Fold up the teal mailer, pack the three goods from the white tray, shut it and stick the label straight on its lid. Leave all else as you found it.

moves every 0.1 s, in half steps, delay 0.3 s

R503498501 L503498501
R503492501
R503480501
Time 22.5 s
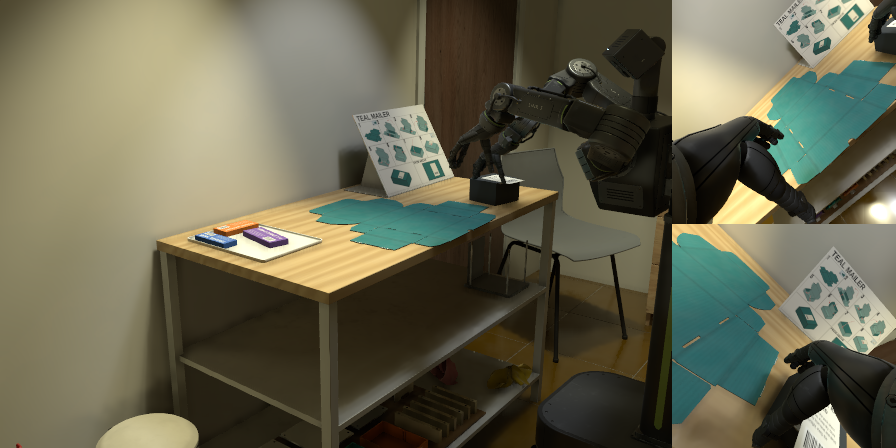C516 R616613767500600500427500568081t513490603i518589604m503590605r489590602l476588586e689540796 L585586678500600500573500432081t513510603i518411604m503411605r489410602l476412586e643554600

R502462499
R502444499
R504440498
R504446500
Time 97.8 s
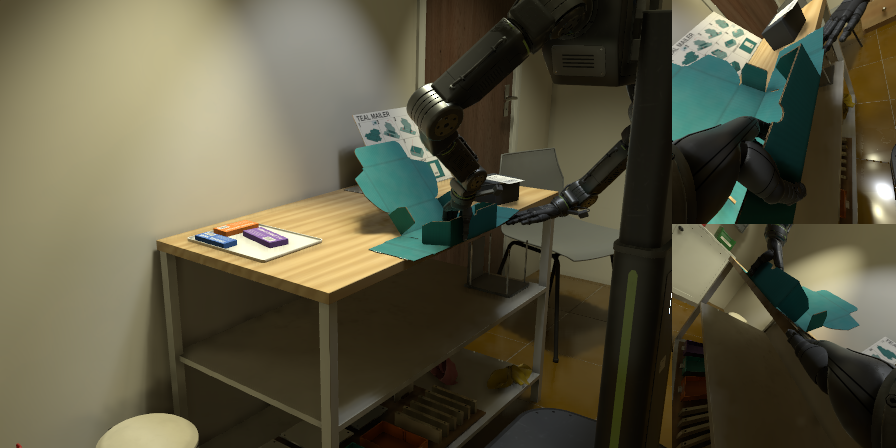C516 R640650737460592497409460493023t547587562i522618584m504628586r487621583l466604571e709560713 L581633687500600494508494401056t513491604i518424605m503420604r490432602l477431592e550544614

R475414504502466487500l500501499
R462414502504462482500i500502497l500501498
R452418503507462480500m500501498
R444422501508462477500i500503496
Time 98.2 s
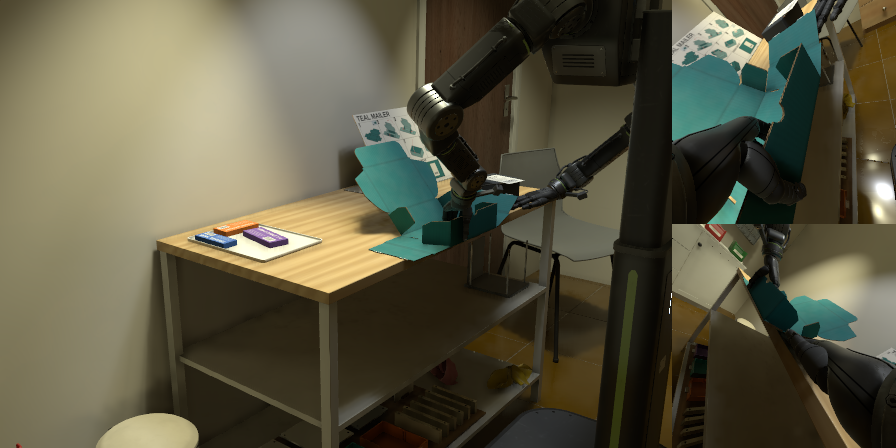C516 R639638740464593494409463482023t547587562i522618584m503628587r485621582l467603572e716551722 L581633687500600493508494401056t513491604i518424605m503420604r490432602l477431592e550544614

R436428500508462477500m501502497l500501499
R429434495511462478500e440464569
R425442493512462480500i501502497m501503497
R432452492513468482500m500503497l499501498
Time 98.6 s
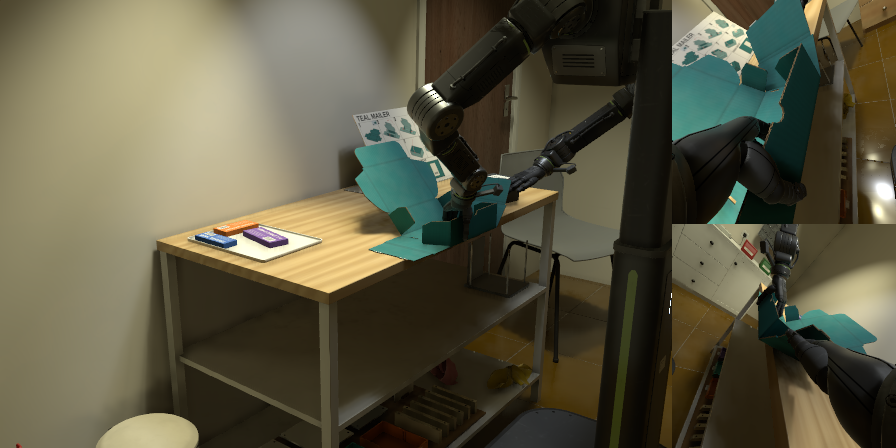C516 R633624741477597491411475461022t547587562i522618585m503627587r485622581l467603572e715539741 L581633687500600493508493401056t513491604i518424605m503420604r490432602l477431592e550544614

R444464494510476485500
R465478494506486490500i500502497
R482488496l500501499
Rl500501499
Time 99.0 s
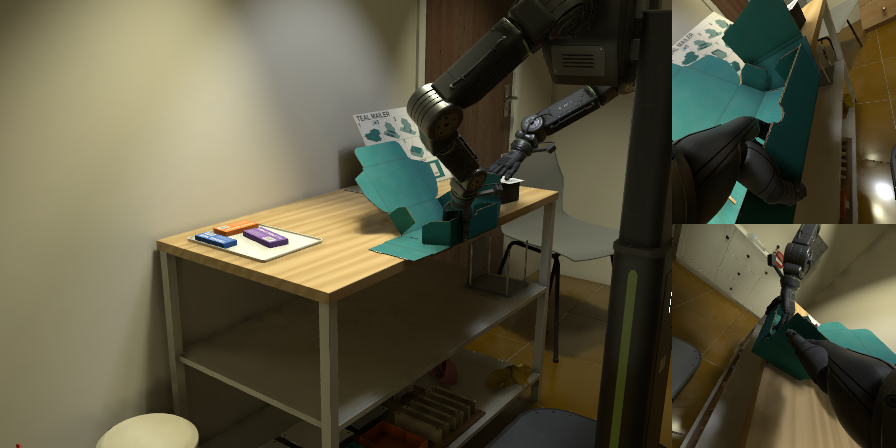C516 R622614740491599494420489441024t547587562i522618584m504629585r485622581l467604571e704534751 L581633687500600494508493401056t513491604i518424605m503420604r490432602l477431592e550544614

hold
Rm499501499l500501498
hold
hold
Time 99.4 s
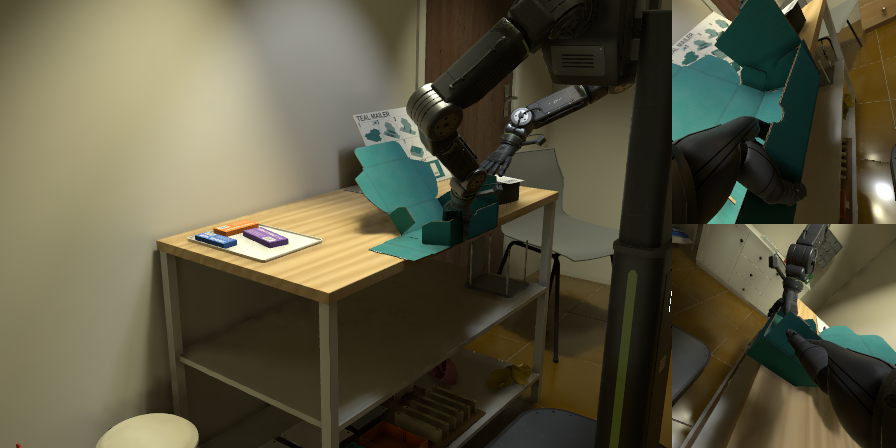C516 R617612740495600496423494436024t547587562i522618584m504629585r485622581l466603572e700534753 L581633687500600493508493401056t513491604i518425605m503420604r490432602l477431592e550544614

R498500496m499500500l500501499
R498498492m499500500l500501499
Rm500499500
Rl500501498
Rm501500500
Rm501500501
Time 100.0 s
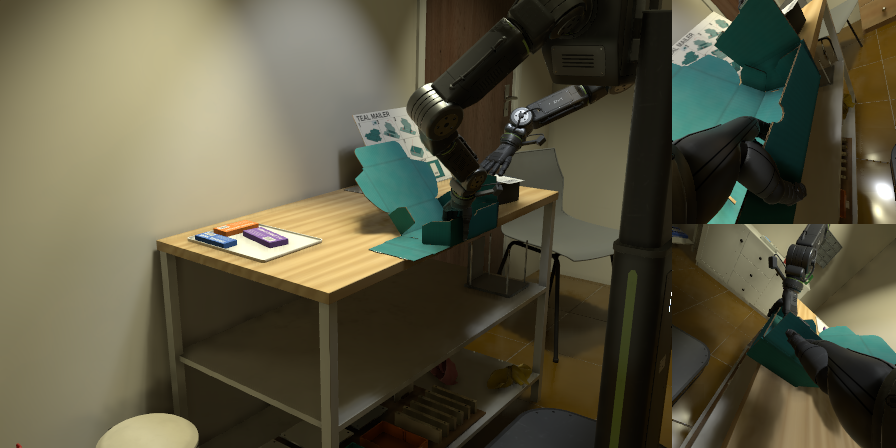C516 R617611739495600496423494436024t547587562i522618584m503629585r485622581l467603572e700534753 L581633687500600493508493401056t513491604i518425605m503420604r490432602l477431592e550544614

Rl499501499
Rl499501499
Rt507495503i500499501m501498502r500500501
Rt519475516i498490509m501492507r501496505l501499501
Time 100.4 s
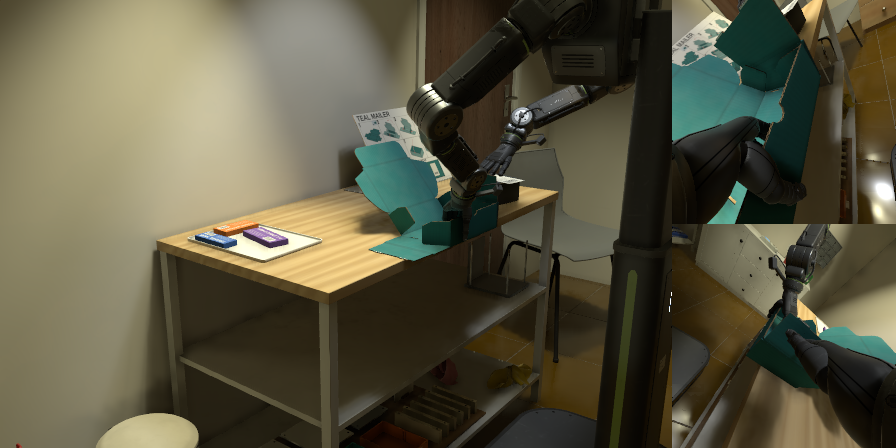C516 R617611739495600496423494436023t547587562i522618584m503629586r485622581l467603572e700534753 L581633687500600493508493401056t513491604i518425605m503420604r490432602l477431592e550544614

Rt514450531i497483514m500478514r503487512l503496505
Rt487429538i496476515m500472515r503481515l506492509
Rt455426528i497482510m500476510r503476514l507490510
Rt456451513m500483505r502486508l507489509
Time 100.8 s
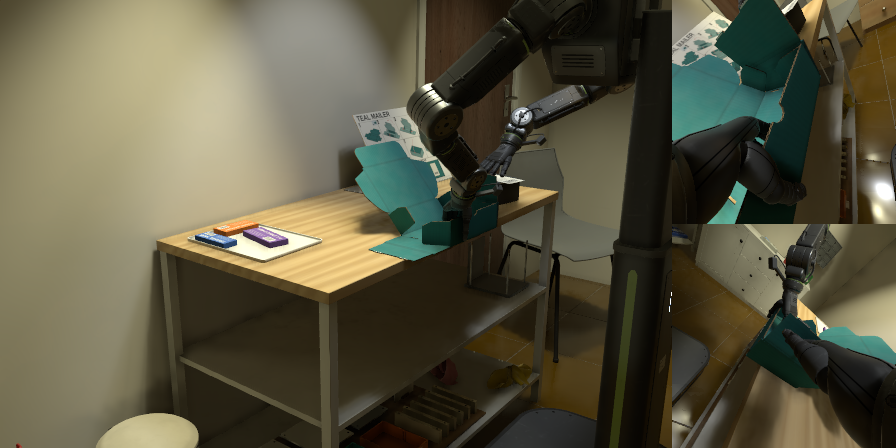C516 R617611739495600496423494436026t555581566i522614588m503625589r485621583l466603572e700534753 L581633687500600493508493401056t513491604i518425605m503420604r490432602l477431592e550544614

Rt472471500m500488502r502487505
Rt490487497m500492501
Rt492494498m500495500l501498501
R496498497500498500500t494504501i500498501m500496500r500497500l501498502
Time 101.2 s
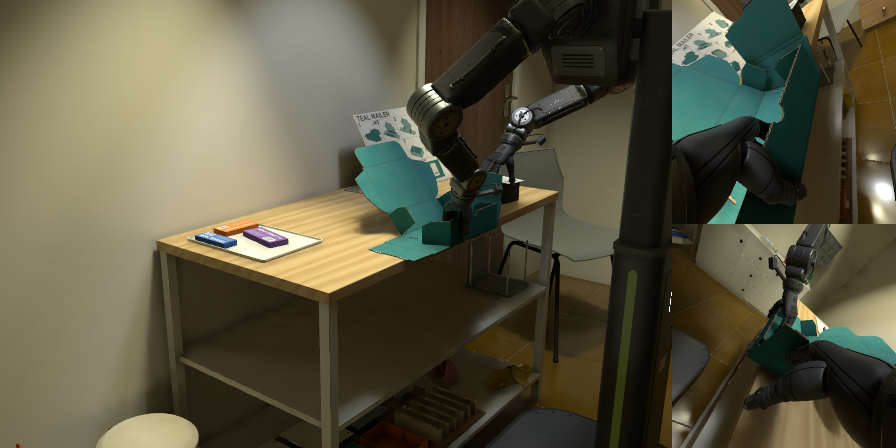C516 R617611739495600496423494436078t528502606i518591604m503595605r489597600l474593582e700534753 L581633687500600493508493401056t513491604i518425605m503420604r490432602l477431592e550544614

R487492493500496500500t496512501i500492501m500494500r500492500l501494504
R474484487500494500500t499515501i500488501m500490500r500488500l501491505
R462476480500494500500t500511500i500488500m500488500r500488500
R454470475500492500500t500509500i500489500m500488500r500488500l500492503
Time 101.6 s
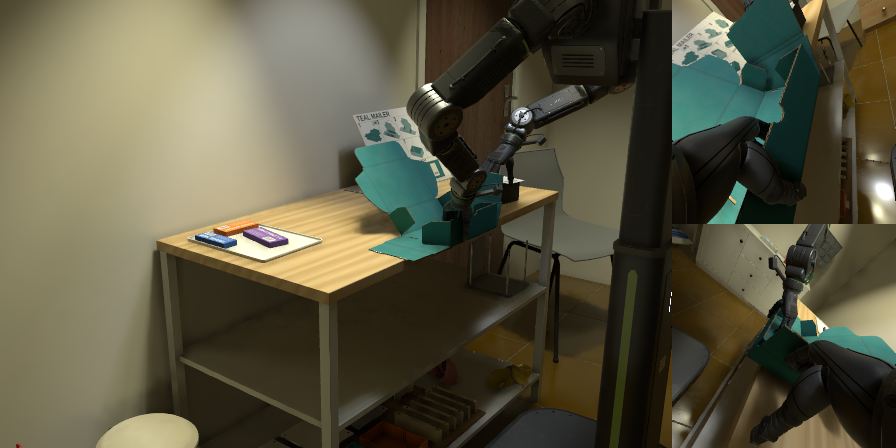C516 R617611739495600496423494436081t514491604i517589604m503586605r490589602l476588585e700534753 L581633687500600493508493401056t513491604i518425605m503420604r490432602l477431592e550544614

R451470472498492501500t500504500i500494500m500495500r500490500l500489502
R450474470497490504500t500505500i500495500m500496500r500495500
R449488469495490507500t500502500i500499500m500499500r500497500
R450500466491490509500t500514498i500493500m500496499
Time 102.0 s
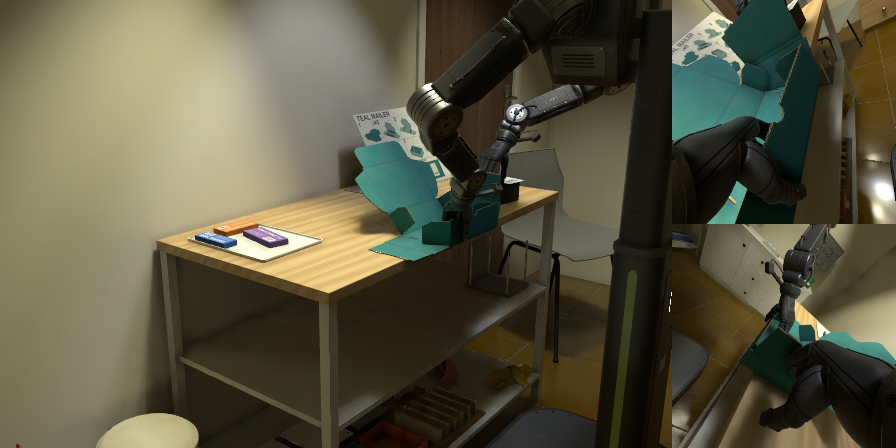C516 R612608736495600496426494433054t513506605i517574605m503572606r490575602l477578590e697535754 L581633687500600493508493401056t513491604i518425605m503420604r490432602l477431592e550544614

R452514467488490511500t502527494i500486498m500492498
R452520467488488511500t502529492i500483497m500492498
R459526470488488511500t499489501i500503500m500504501
R464528476490490510500m500509502
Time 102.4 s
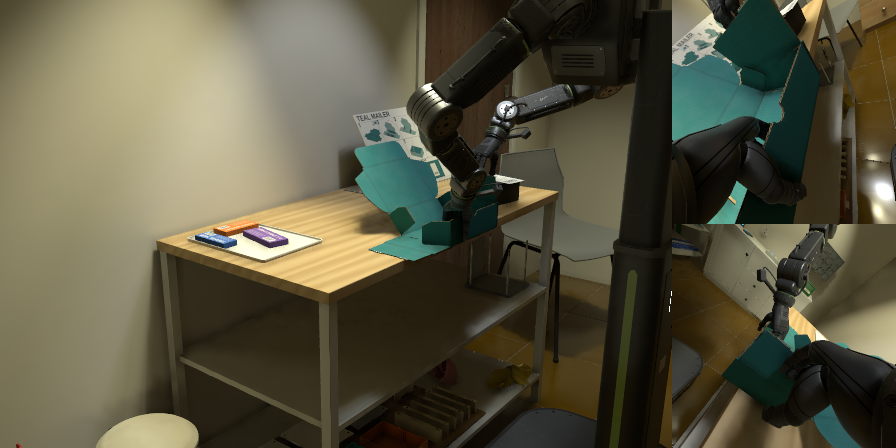C516 R604605731492599493430489429043t513512605i517569605m503567605r490569602l477569592e690538753 L581633687500600493508493401056t513491604i518425605m503420604r490432602l477431592e550544614

R477530483488498511500m500511502
R486528487487504514500t500491501m500509501r499501500
R495526491488506511500i500504501
R500522496491504509500i500504501m499506501
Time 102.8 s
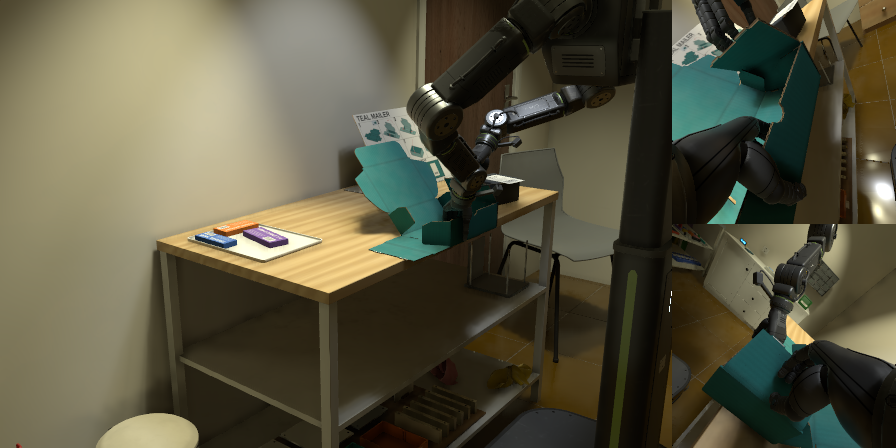C516 R597609726487598484436479426031t513520604i517563605m504563605r490567602l477569592e683544749 L581633687500600493508493401056t513491604i518425605m503421604r490432602l477431592e550544614

R502516499
Ri501503500
Rm500501501
Rm500500501
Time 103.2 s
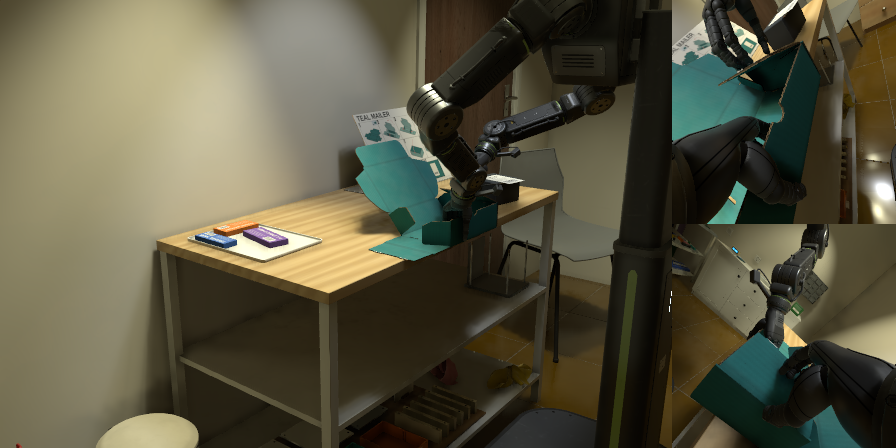C516 R595613725480595477437470429045t513511605i517567605m504570605r489568602l477569592e683548746 L581633687500600493508493401056t513491604i518425605m503421604r490432602l477431592e550544614

Rm500499501
Ri500499500m500498500 L501520488491498500500
Ri500498500m500498500 L502522487494490501500t500504500i500501501m500501501r500495501l500496500
Rm500497500 L507522487496478502500t500513500i500493501m500495501r500488501l499489498
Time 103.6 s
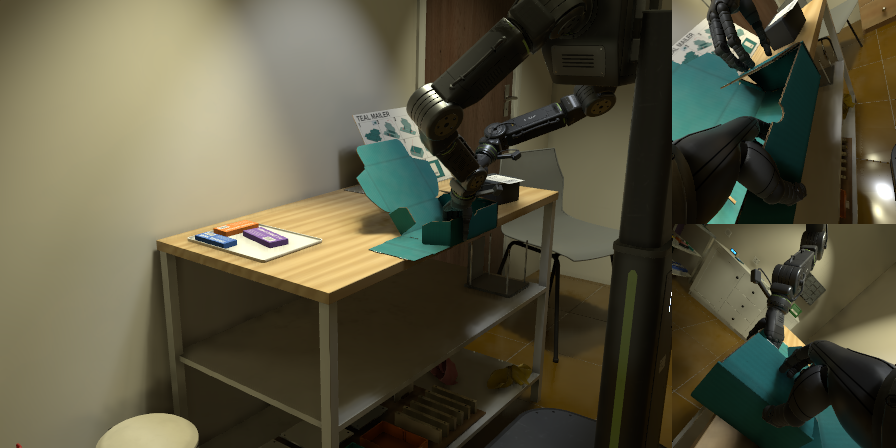C516 R595614725478595477437468429047t513511605i518569606m503572606r489568602l477569592e683549745 L581633687500600493508493401056t513491604i518425605m503420604r490432602l477431592e550544614

Rm500497500 L513524486501466502500t500518499i500490500m500491501r500483500l500486496
Rm500496500 L516524487501458502500t500516498i500486499m500491501r500483499l500486494
L518526490504456503500i500487497m500492500
Rm500497500 L518524495504454503500i500489497m499494501e550542491
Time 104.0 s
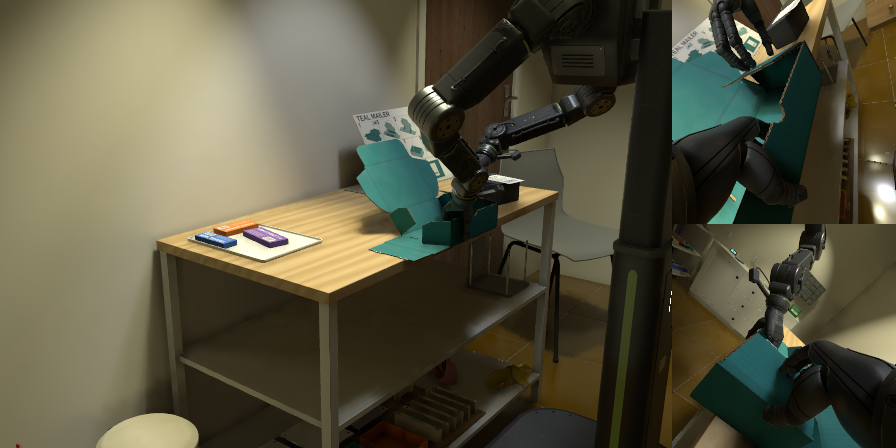C516 R595614725478595477437468429046t513511605i518568606m503571606r489568602l477569592e683549745 L582633686500600495513495401061t513495605i518424605m503419604r490427603l477426591e552546612

Ri499500500 L518522495504458503500t500501500e545536496
R501504502 L513520495503462501500i500500501
L509518495500474500500i500503501
Lm498501503
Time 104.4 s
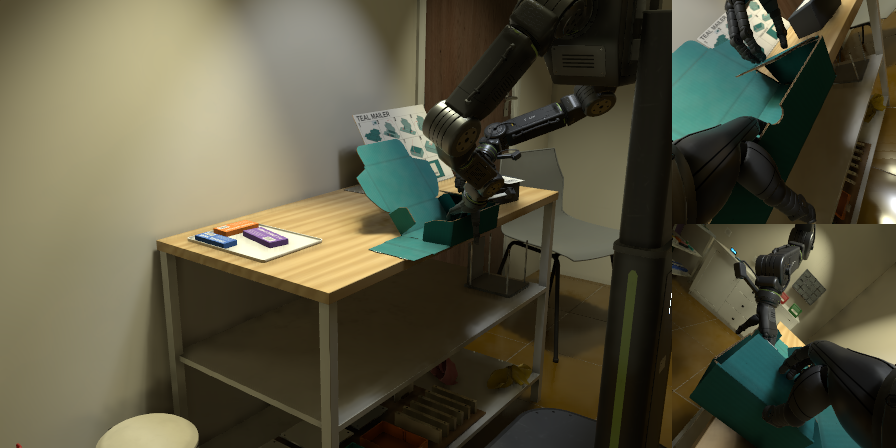C516 R595614725478595477437468429045t513511605i518568605m503568605r489568602l477569592e683549745 L585634685499600502537502407081t513511603i518410603m504410603r490411602l477412586e559553607

Lm497503503
Lm497505503
Lm496506503
Lt500502499i500496498m496504502r500497499l500498499
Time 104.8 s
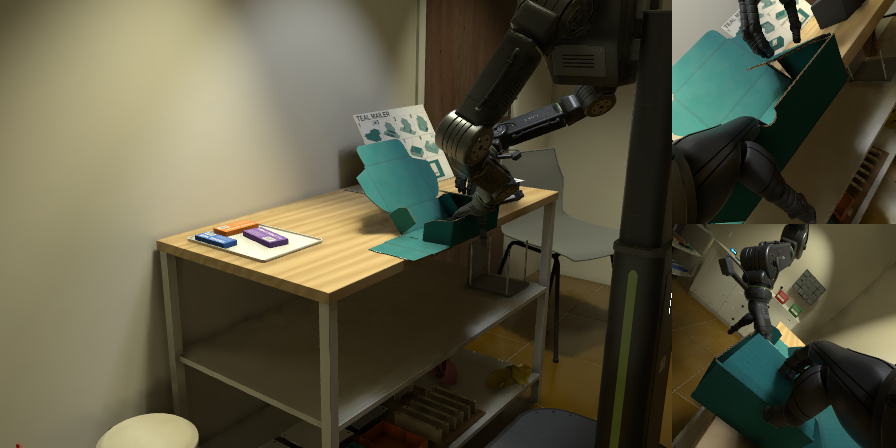C516 R595614725478595477437468429044t513511605i517568605m503567605r489568602l477569592e683549745 L587635685496600506552507415081t513511603i518411604m505405604r490410602l477412585e565557606

Rm501499500 L498508496494496497500t500508496i500488493m496498498r500492496l500493495
L498500496494494497500t501513493i500483489m495492494r500489494l500491493
L501480497495490498500t499515490i500477480m495485487r500484489l498487487
L506454499497488499500t498513490i500486488m498487488l498490490
Ri500499500 L508424498500484500500t500508493m502491492r500492494e487490493
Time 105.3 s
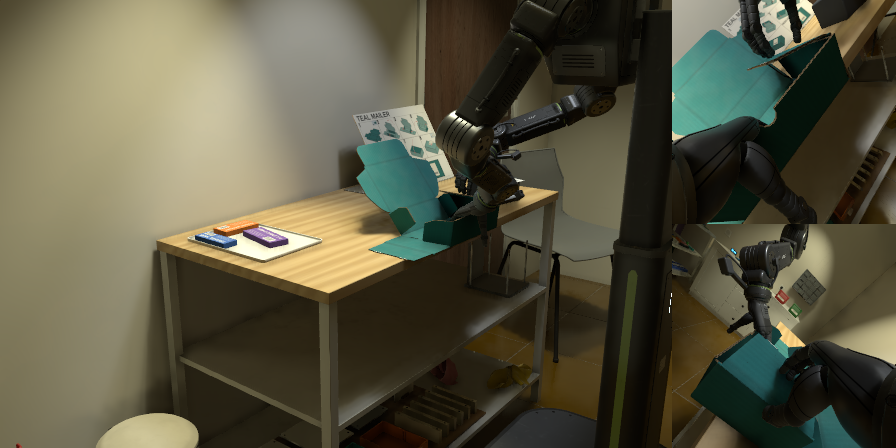C516 R595614725478595477437468429044t513511605i517568605m504567605r489568602l477569592e683549745 L587635685496600505553506415081t513515601i518407603m504404603r490405599l477407583e565557606

Ri501499499 L505406497499484498500i500499500m503497497r500495496
Rm499500500 L490394499498482496500t501502498l499497496
L477396499498480492500i500501501m501500500
Ri500501501 L460418501503480485500
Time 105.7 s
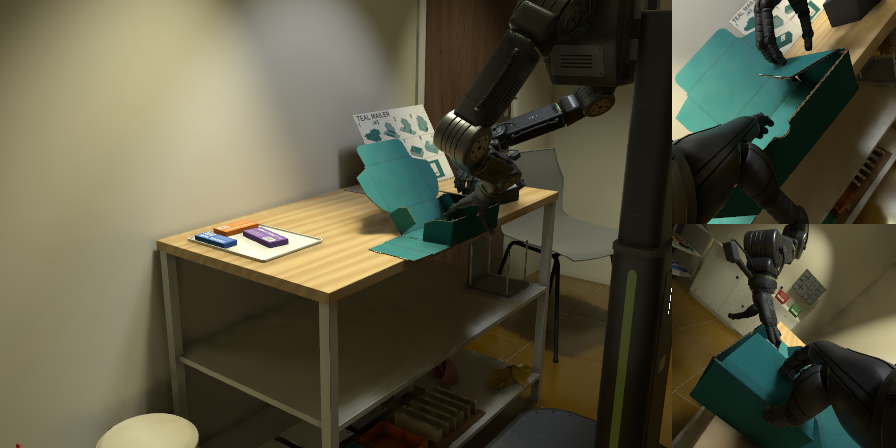C516 R594614725478595477437468429044t513511605i517568605m504567605r489568602l477569592e683549745 L588627685497600504559505419081t512530591i518389588m502389591r489391590l475397573e565556605

L445444503512482480500e464462472
L433474502520484473500
Ri499500500 L428494502526486472500
Rm500501500 L426506502529486470500
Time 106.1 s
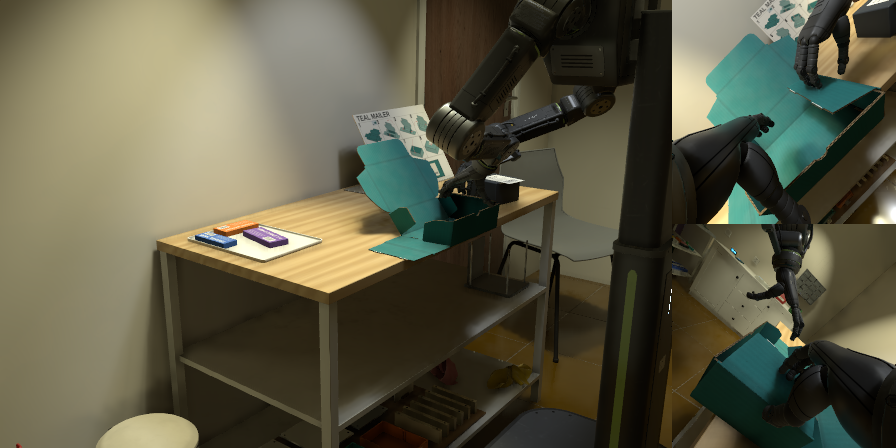C516 R595614725478595477437468429044t513511605i518567605m503567605r489568602l477569592e683549745 L583611685503600504568501426081t513532589i518390589m503389590r489389588l475396571e560553603

L426510502531486469500
L427510503531486469500
L427512503531486469500
L428514502530486472500
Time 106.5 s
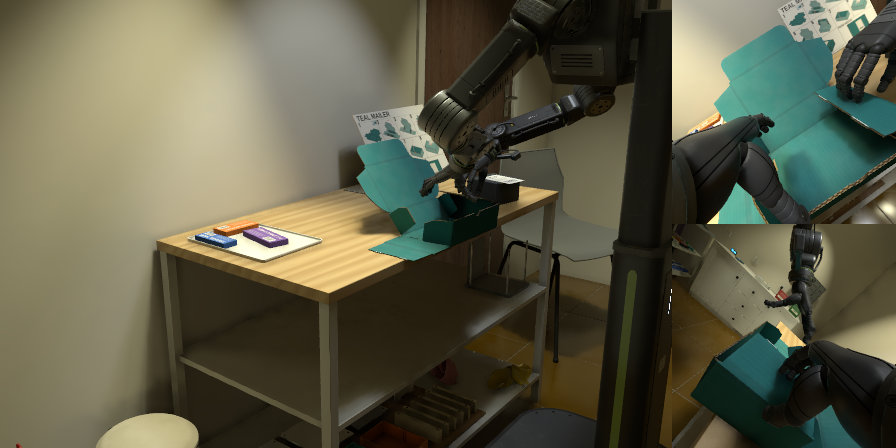C516 R595614725479595477437468429044t513511605i518567605m503567605r489568602l477569592e683549745 L572610686518596519574499433081t513532589i518390590m503389590r489389588l474396571e555546595

L433518502527488474500
L439524501520492482500
Ri500501500 L449530503512494489500
L462528502506496494500
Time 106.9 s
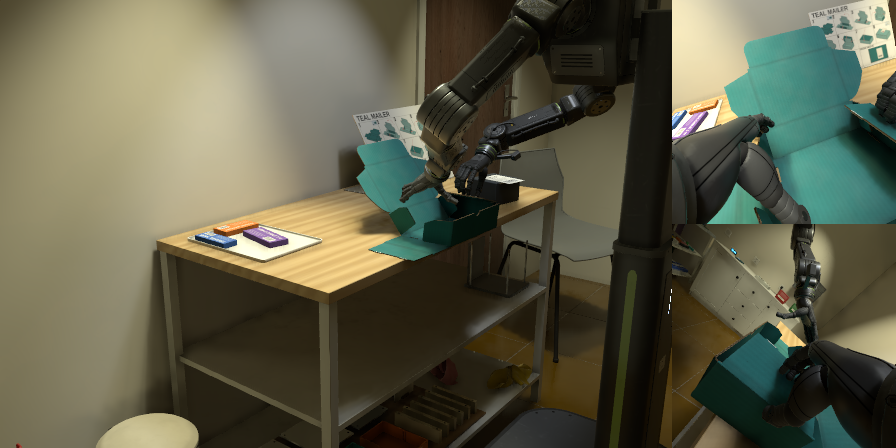C516 R595614725479595477437468429044t513511605i518567605m503567605r489568602l477569592e683549745 L560612688533587537579497438081t513532589i518390590m503389590r489389588l474395571e554542589

L476522502
L487512500
hold
hold
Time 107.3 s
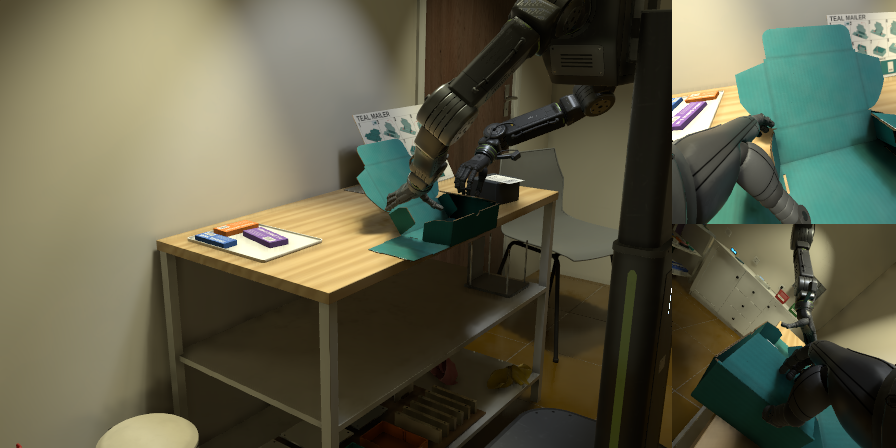C516 R595614725479595477437468429044t513511605i518568605m503568605r489568602l477569592e683549745 L551616689538581545580495441081t513532589i518390590m503389590r489389588l474395570e554543590

Rm501501501 L502500499
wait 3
Rm500501500 L504498498
Ri500499500 L505498497
L504498495
Rm499501500
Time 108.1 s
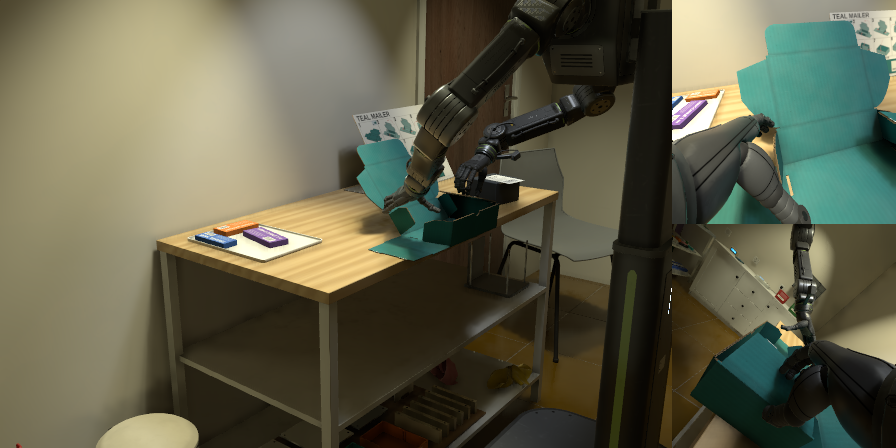C516 R594614725478595477437468429045t513511605i518568605m504568605r489568602l477569592e683549745 L550617689538581545580495441081t513532589i518390590m503389590r489389588l474395570e554543591

hold
L504500498
hold
Rm500500501
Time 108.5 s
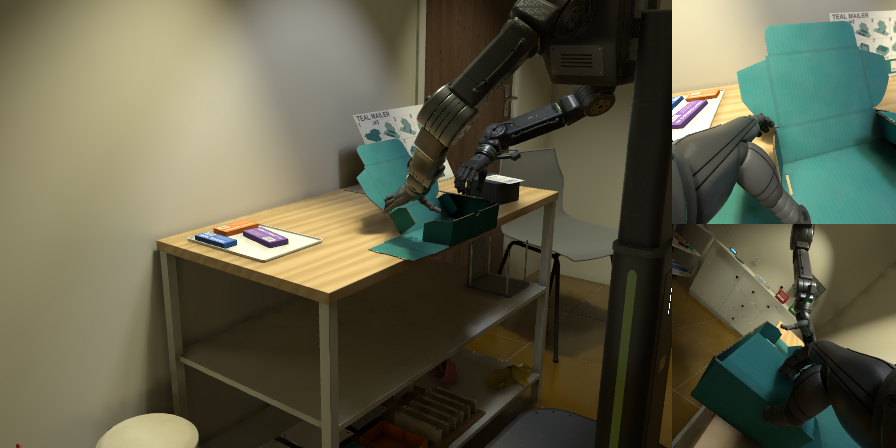C516 R594614725479595477437468429045t513511605i517568605m503568605r489568602l477569592e683549745 L551617688537581545580495441081t513532589i518390590m503389590r489389588l474395570e554543590

L505504497
L509508495
L513512495
L516510496
L518508495
L519504492e502502495
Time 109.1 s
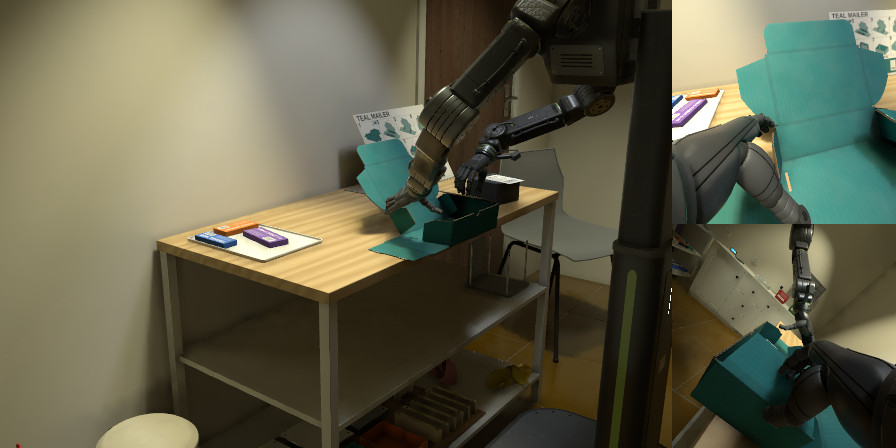C516 R594614725478595477437468429044t513511605i518567605m503568605r489568602l477569592e683549745 L552618688538581545580495441081t513532589i518390590m503389590r489389588l474395570e555544590

L522500486499500498500e500496491
L525498479498500496500e499494485
Rm501500500 L530500475497500495500e504494482
L530502472497502495500i499502502e507498480
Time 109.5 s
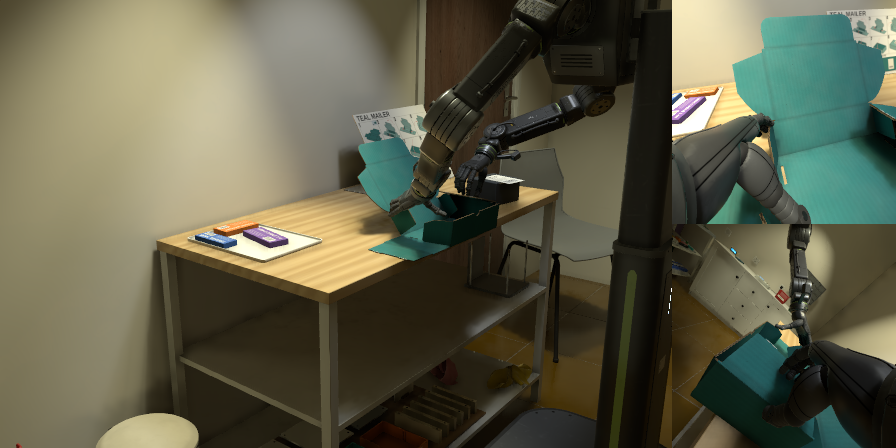C516 R594614725478595477437468429044t513511605i518567605m503568606r489568602l477569592e683549745 L554619687537581545580496441081t513532589i518389588m503389590r489389588l474395570e557545589

L530506472497502495500i499503502e508498482
L529510473i498504503e509502484
L528514476498500496500e511504487
Rm500499500 L524516478
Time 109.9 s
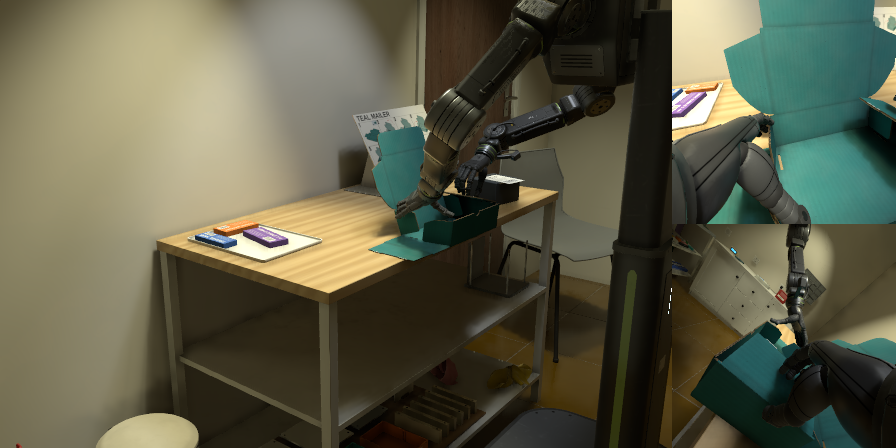C516 R595614725479595477437469429044t513511605i518567605m504568605r489568602l477569592e683549745 L559619683539581544580493441081t513532589i519388588m503389590r489389588l474395570e557545586

L519518485501500502500i497505503
L511520492504500507500i496505504
Ri500501500 L507520496507500510500i495506504
L504520495507500510500i494507505
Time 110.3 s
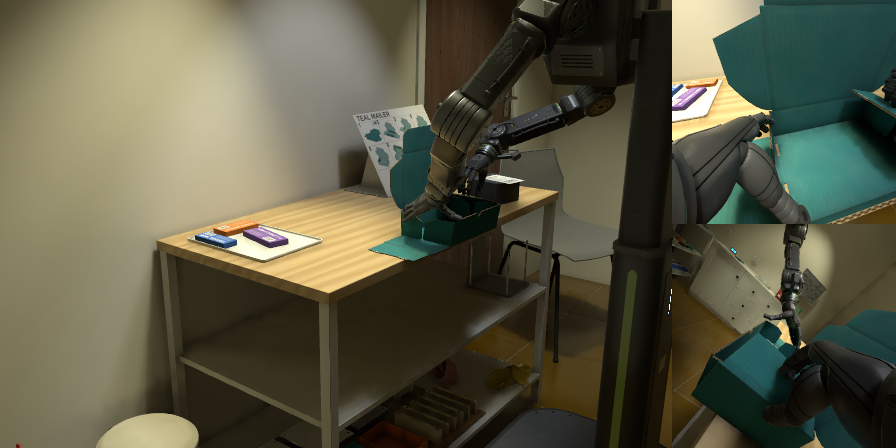C516 R595614725479595477437469429044t513511605i518567605m504568605r489568602l477569592e683549745 L563621679540581543580492440081t513532589i520388588m503389590r489389588l474395570e560545583

L503518496504500507500t498499500i494509506
Lt497499500i494509506
L503516501501498502500i494510506
Rm499499500 Lt492499501i493510507
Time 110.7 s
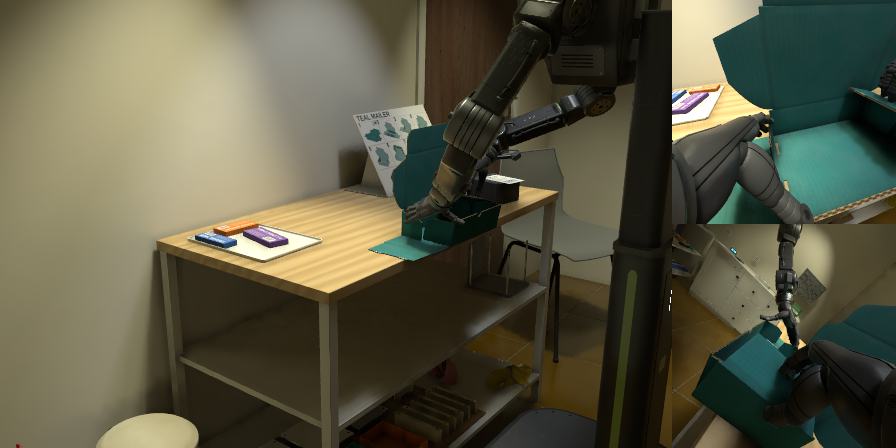C516 R595614725479595477437469429044t513511605i518568605m504568605r489568602l477569592e683549745 L564623679535581547580500440081t517532589i520387587m503389590r489389588l474395570e565548580

L504514500t490498501i493511507
Lt489498501
Lt488498501i492512507
Lt491496504i495510507m500504503r500504503l501503504
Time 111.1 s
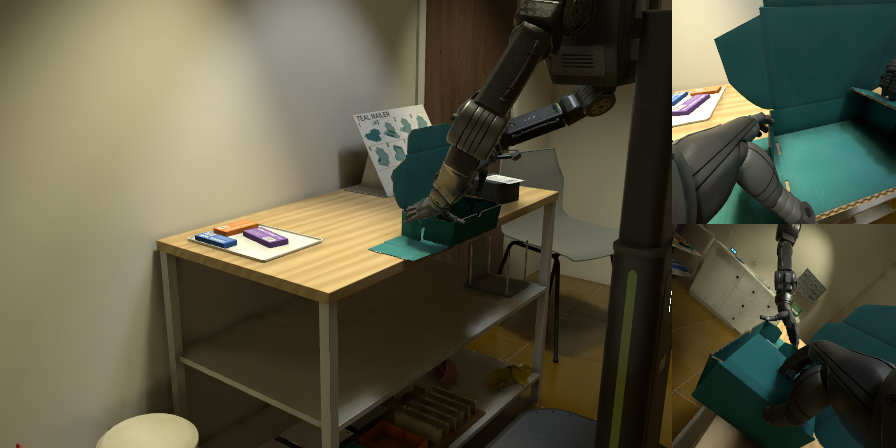C516 R595614725479595477437469429044t513511605i518568605m503568605r489568602l477569592e683549745 L563623679534581548580501440081t519532588i520387588m503389590r489389588l474395570e566549580

Ri500499500 L503514501t494495506i498509507m500505505r500506504
Rm501500500 L500514500i498508506r500505504
L497514504t494495505i497508506m500504503
L494512506t494495504r500501501
L493510508t494494504i496507504m500503501
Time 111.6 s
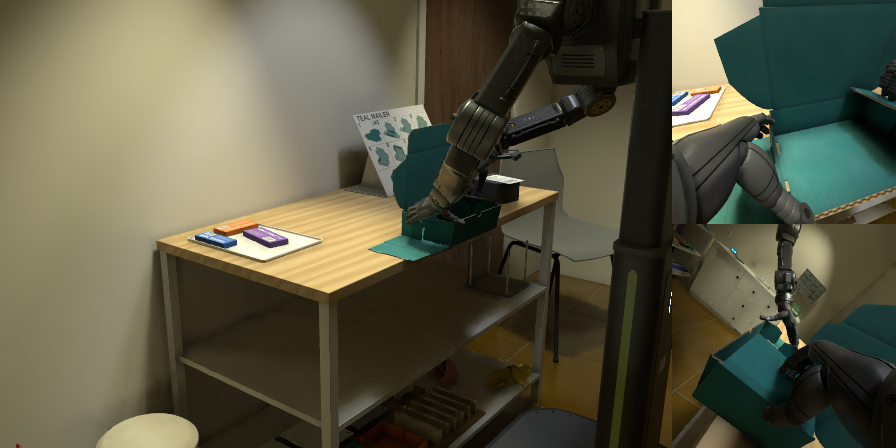C516 R595614725479595477437469429044t513511605i518568605m503567605r489568602l477569592e683549745 L564623678534581548580501440081t519531590i521388589m503392594r489393591l475398574e566549580

R498502501 L492510507t494482510i496513507m501507502
R496508500 L493510508t495470514i496519509m500510503
R492514498498500501500 L494512506t495473513i496516508r500505504l501504504
R491524496 Lt494481509i496512507m500503502l501505505
